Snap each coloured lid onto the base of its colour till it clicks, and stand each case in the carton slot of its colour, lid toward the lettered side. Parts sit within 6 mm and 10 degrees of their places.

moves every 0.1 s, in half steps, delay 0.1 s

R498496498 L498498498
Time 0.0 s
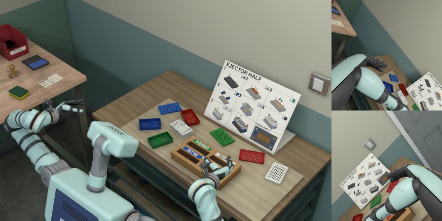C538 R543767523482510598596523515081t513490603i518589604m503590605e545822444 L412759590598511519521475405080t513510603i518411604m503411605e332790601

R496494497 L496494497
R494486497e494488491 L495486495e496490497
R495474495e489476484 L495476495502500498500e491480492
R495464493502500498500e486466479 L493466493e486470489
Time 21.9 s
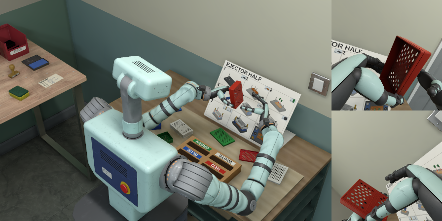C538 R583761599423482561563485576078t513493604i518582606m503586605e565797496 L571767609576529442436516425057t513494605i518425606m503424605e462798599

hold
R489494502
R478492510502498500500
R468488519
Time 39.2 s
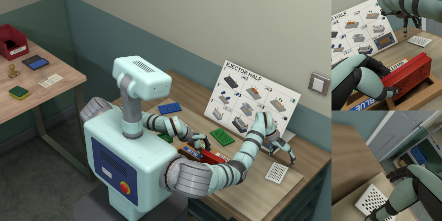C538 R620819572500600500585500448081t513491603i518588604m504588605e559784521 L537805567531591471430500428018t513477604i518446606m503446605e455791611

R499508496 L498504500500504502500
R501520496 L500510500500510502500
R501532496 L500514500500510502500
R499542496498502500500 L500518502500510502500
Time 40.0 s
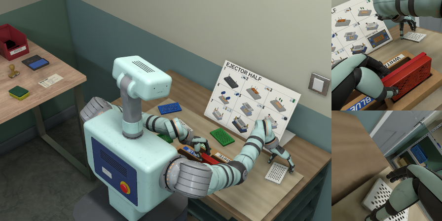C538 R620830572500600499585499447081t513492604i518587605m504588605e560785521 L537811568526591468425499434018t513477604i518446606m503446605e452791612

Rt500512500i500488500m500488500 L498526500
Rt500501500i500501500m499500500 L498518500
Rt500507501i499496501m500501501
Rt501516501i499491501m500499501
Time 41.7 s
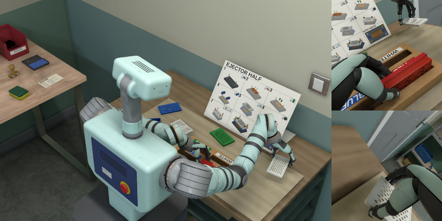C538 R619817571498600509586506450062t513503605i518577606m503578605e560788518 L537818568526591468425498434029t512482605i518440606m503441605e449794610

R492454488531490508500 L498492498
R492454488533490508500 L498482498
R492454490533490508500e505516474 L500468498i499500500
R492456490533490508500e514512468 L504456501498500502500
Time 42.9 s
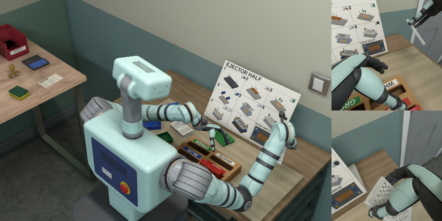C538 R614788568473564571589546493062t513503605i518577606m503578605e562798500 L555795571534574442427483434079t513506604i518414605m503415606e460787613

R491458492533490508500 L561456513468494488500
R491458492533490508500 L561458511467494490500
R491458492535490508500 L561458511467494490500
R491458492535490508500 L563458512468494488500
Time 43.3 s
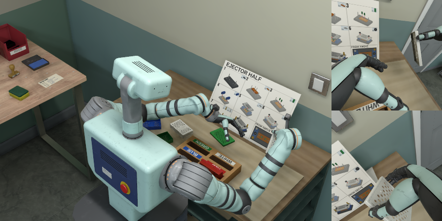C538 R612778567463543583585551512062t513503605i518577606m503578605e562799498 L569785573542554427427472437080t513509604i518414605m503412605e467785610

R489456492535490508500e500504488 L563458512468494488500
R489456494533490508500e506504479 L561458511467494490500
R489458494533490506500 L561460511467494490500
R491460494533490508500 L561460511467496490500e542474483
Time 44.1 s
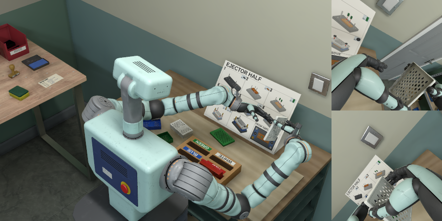C538 R609761565449497586576545547062t513503605i518577606m503578605e561801495 L596768578551510415426455450080t513509604i518414605m503412605e484775604

R494492497 L504492501
L498494500498498500500
hold
hold
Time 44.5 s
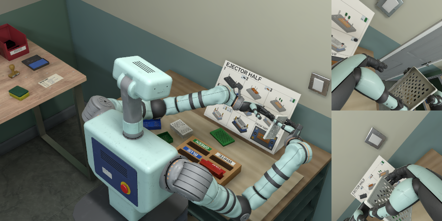C538 R608760564448493585575544550062t513503605i518577606m503578605e561801493 L598767578552507415426454451080t513509604i518414605m503412605e485773603

L496498499
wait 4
L498496491500500498500
L499496482
L503494470500498498500
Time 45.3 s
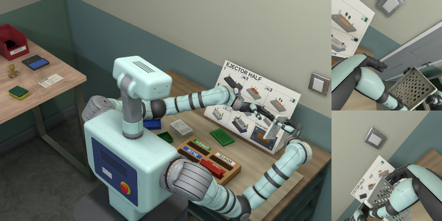C538 R608760564448493585575544549062t513503605i518577606m503578605e561801493 L598767577553506415426455451080t513509604i518414605m503412605e485774603

L507494465501498496500e510494492
L511496463e513486494
L514498468e516486491
L511500476
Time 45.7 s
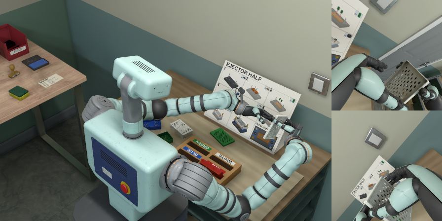C538 R608760564448493585575544549062t513503605i518577606m503578605e561801493 L600767570553506416425456450080t513509604i518414605m503412605e487772601

L505498483t500495501i500502500m500502500
L502496488t500489501i500507500m500508500
L501496492t500486501i500510500m500512500
Lt499488500m500512500
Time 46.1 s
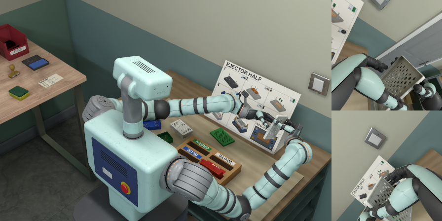C538 R608760564448493585575544549062t513503605i518577606m503578605e561801493 L603767566553506416425456450077t513505605i518417606m503414605e490772599

Lt499491500i500505500m500512500
Lt500498500i500501500m500499500
Lt500490501i500505501m500501500
Lt501482500i500510501m500503500
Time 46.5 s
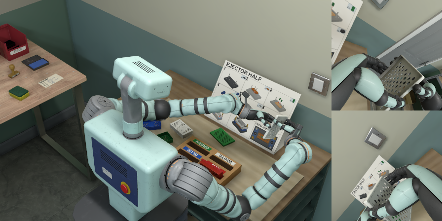C538 R608760564448493585575544549062t513503605i518577606m503578605e561801493 L603767566553506416425456450064t513499605i518422605m503422606e490771599

Lt501481500i500511501m500505500
Lt501481499i500513500m500507499
hold
L496496501
hold
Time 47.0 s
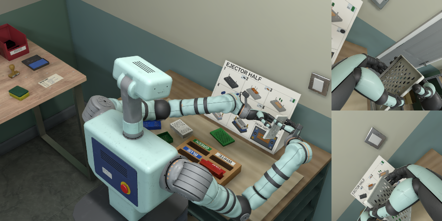C538 R608760564448493585575544549062t513503605i518577606m503578605e561801493 L603767566553506416425456450062t513497605i518423606m503422605e490771599

hold
Rt500514500i499490500m501497500
Rt500505500i500497500m500499500
Rt500499500i500501500m500501500
Rt500499500i500501500
Rt500498500i500502500m500502500
Rt500498500i500502500m500503500
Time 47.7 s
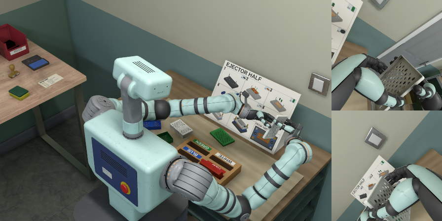C538 R608760564448493585575544549065t512501605i518579605m504579605e561801493 L603767566553506416425456450062t513497605i518423606m503422605e490771599

Rt500495500i500505500m500505500
hold
Rt500496500
hold
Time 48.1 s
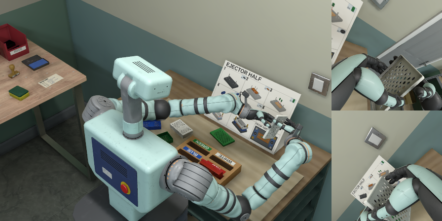C538 R608760564448493585575544549075t512496605i518584605m504584605e561801493 L603767566553506416425456450062t513497605i518423606m503422605e490771599

R498496500t500497499i500502500m500502500
R501496494t500496499i500504499m500504500
R504496487 L494496501
R511498476 L491500506504500503500
R514500466 L483506517508500503500
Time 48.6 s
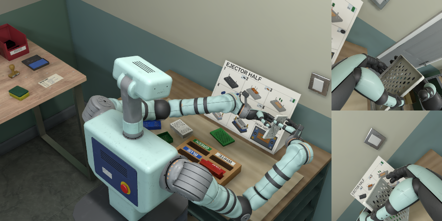C538 R609760563448494585575544549081t512492604i518587605m503587605e562801492 L603767566553506416425456450062t513497605i518423606m503422605e490771599

R509502475494496499500 L469514535515502507500
R495502493491490496500t500505501i500494501m500497500 L456522553521504510500
R471502523485486493500t500511501i500488501m500491500e513486506 L445530567526504513500
R452504548479482490500t500514501i500485501m500487501e512484521 L439534576532504516500
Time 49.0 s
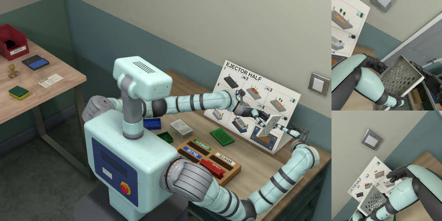C538 R611761558445497583573545550081t512492604i518587605m503587605e565800488 L597771573552517416427458446062t513497605i518423606m503422605e485771605

R441506564477478490500t500511500i500488500m500487500e513480527 L439536578534506516500
R436506570477478490500t500510500i500496500m500488500e515476531 L439538576532506516500
R436504570476478489500t500503500i500496500m500495500e515472537 L440536574532504516500
R436506570476476489500i500499500m500499500e514468543 L440536572532504516500
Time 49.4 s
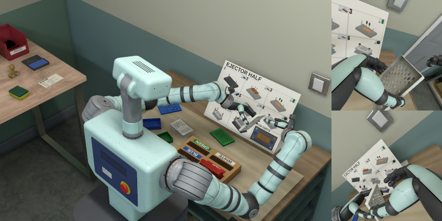C538 R600763571433514573569549554054t512506605i518572605m504573605e568796493 L584781590546543422430463439062t513497605i518423606m503422605e475769615

R436506570476476489500t500504500i500496500m500500499e511464549 L442536575534506516500
R434504571476478489500t500500499i500498500m500498500e509460552 L442536575534506516500
R434506571476478487500t500502500m500498500e504458558 L440536572532506516500t502481499i499512500
R434506571476478487500t501509499i500493499m500495500e499454563 L440538572532504516500
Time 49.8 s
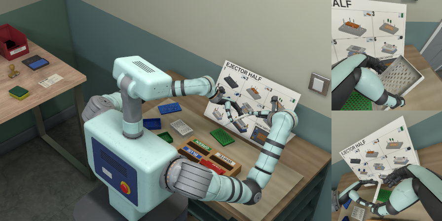C538 R585766586423532555563554556048t512509605i518569605m504570605e570789503 L571790607536566434432471433062t513497605i518423606m503422605e465766622

R434506571476478489500t500504500i500498500m500499500e494450566 L442538575534504516500
R436506570477478490500t500499500i500501500e489446569 L442538573534504516500
R442506562479480490500t500496500e484446564 L442538571532504516500
R449504554481484490500e486446552 L442538571532506516500
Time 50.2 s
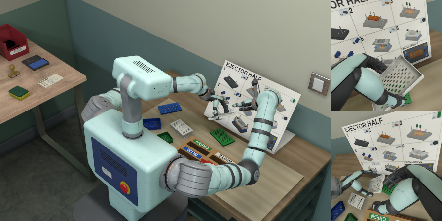C538 R571769602419547534558559556041t513513604i518566605m504568605e569778517 L558800625525584452432480429061t514497605i517423605m503422605e456765626

R465500536487488494500e494456533 L442538571534506516500
R478500518492494497500e499472518 L442540571534504516500
R491498504498498498500 L445538569534504516500
L445538567532504516500
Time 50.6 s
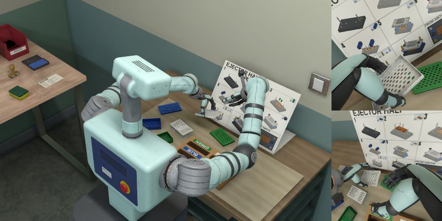C538 R563771610419554520556563555046t513510604i518569605m504568605e567769525 L545810642513595473432489428061t514497605i517423605m503422605e449765628

L450534562530504514500t499481499m501506500
L455530555526502513500
L469520537519502510500
L482510521511502506500
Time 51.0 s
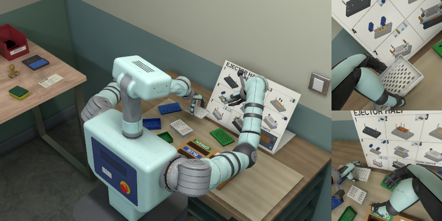C538 R563770611419555520556562555046t513510604i518569605m504568605e567769525 L533818657502600495430497428061t513497605i517423605m503422605e443766629

L493502507
L498498498
hold
hold
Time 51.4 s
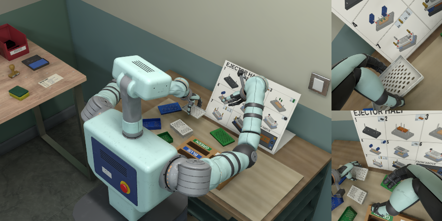C538 R563770611419555521556562555046t513510604i518569605m504568605e567769525 L531820660499600499430499429061t513497605i517423605m504422605e442766629

L498496498
hold
R501496496 L501496496
L503496494
hold
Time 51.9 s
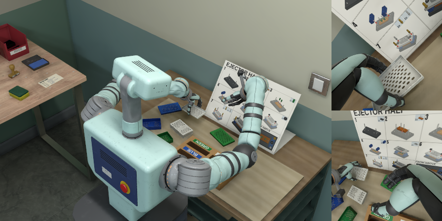C538 R563770611419555520556562555046t513510604i518569605m504568605e567769525 L531820660499600499430499429061t513497605i517423605m504422605e442766629

R501498496
hold
hold
L500504498500500498500
L500512498t502482499m500506500
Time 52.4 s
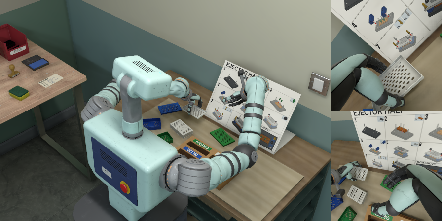C538 R563771610419555520556562555046t513510604i518569605m504568605e568769525 L531820660499600499430499429061t513497605i517423605m504422605e442766629

L501520496500500498500
L501526496500498498500
L500528498
L498526498
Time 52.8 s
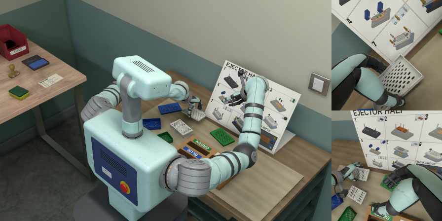C538 R563771610419555521556562555046t513510604i518569605m504568605e568769525 L532825660501600499430500429062t514497605i517423605m503422605e443769627

L499518496
L501512496
L500504498
hold
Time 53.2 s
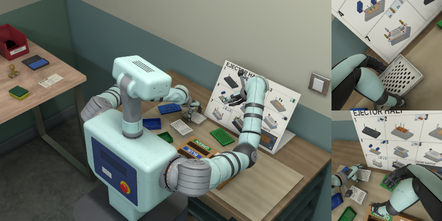C538 R563771611419555521556562555046t513510604i518569605m504568605e568769525 L532830660501600499430500428062t514497605i517423605m503422605e444771626

L498496498
Lt500482499i500513501
Lt500486500i500510501m500505500
R499496496 L498500498t500495500i500503500m500502500
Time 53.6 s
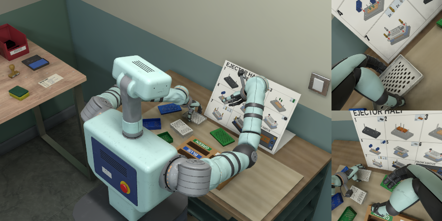C538 R563771610419555521556562555046t513510604i518569605m504568605e568769525 L532831660501600499430500428062t514497605i517423606m503422605e444772626

L500504498t500501500i500499500m500499500
Lt500501500i500499500
R499498494 L499500496t500501500i500498500m500498500
Lt501502500i500498500m500497500
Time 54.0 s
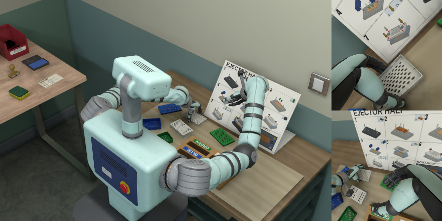C538 R563770610419555521556562555046t513510604i518569605m504568605e568769525 L532831660501600499430500428065t513499605i517421606m503421605e444772626

Lt501507500i500494500m500494500
Lt500510499i500494500m500494500
L498498498t500511498
L498490498t499508498
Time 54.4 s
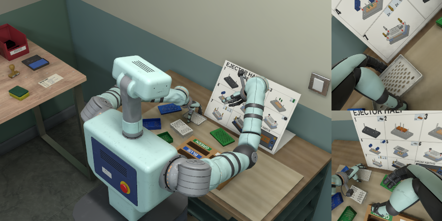C538 R563771610419555521556562555046t513510604i518569605m504568605e568769525 L532832660501600499430500428078t514506604i518414605m503415605e444772626

L498482498t499505498
L497466495500502498500t499500500
L496454491t500497501
L486452479495504495500
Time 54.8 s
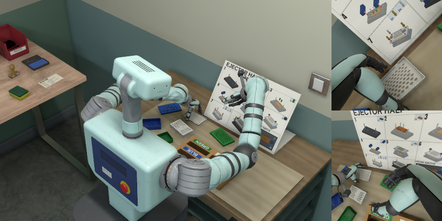C538 R563771610419555520556562555046t513510604i518569605m504568605e568769525 L531827659501600499430501429080t513511603i518414605m503414605e443770627

L472454462490508490500t500497501e453476514
L455464445482512487500
L443476433479514484500
L444480431479516482500
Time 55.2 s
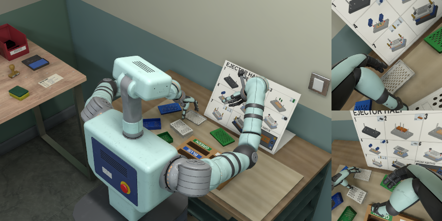C538 R563771610419555520556562555046t513510604i518569605m504568605e568769525 L524819650509599490425500434080t513508604i518414605m503414605e432766629

L451486436479514484500
L466490453484510489500
L479494470491506494500
L490496486494504497500
